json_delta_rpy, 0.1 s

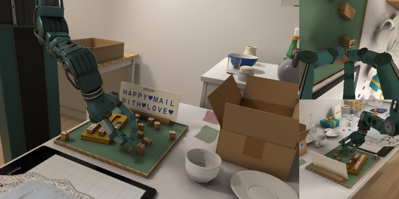R 500 0 52, 67 29 -68, 74 -21 64, 10, tips 0 -17 152, 6 3 148, -13 8 151. Base. Camera 923 -443 399, -60 72 -35, 75 65 8

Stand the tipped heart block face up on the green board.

{"arm": {"position": {"x": 2.7, "y": -4.0, "z": 0.2}, "rotation": {"roll": 8.4, "pitch": -1.1, "yaw": -4.5}, "grip": 0.00}}
